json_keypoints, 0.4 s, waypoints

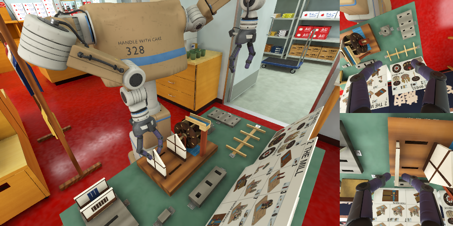R 361 -134 133, 29 8 -95, -27 96 0, 24, tips 0 -21 145, 0 20 146. L 320 309 362, 0 0 -100, 0 100 0, 66, tips 0 42 146, 0 -41 146. Base. Camera 781 -278 597, -74 39 -55, 49 87 -4
{"right": {"points": [326.3, -143.5, 247.5, 367.3, -154.8, 133.2, 355.5, -112.7, 133.2], "thumb": [0.0, -20.7, 145.5], "index": [0.0, 19.5, 146.2]}, "left": {"points": [320.6, 309.3, 481.6, 320.5, 352.2, 361.6, 320.2, 266.4, 361.6], "thumb": [0.0, 41.7, 145.9], "index": [0.0, -40.7, 146.4]}, "base": [0.0, 0.0, 0.000]}

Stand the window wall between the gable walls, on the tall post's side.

{"right": {"points": [329.5, -152.3, 283.1, 370.1, -161.4, 168.4, 356.1, -119.4, 168.7], "thumb": [0.0, -21.2, 145.4], "index": [0.0, 20.4, 146.3]}, "left": {"points": [320.6, 309.6, 481.6, 320.5, 352.8, 361.5, 320.2, 266.4, 361.6], "thumb": [0.0, 41.6, 145.9], "index": [0.0, -41.0, 146.4]}}
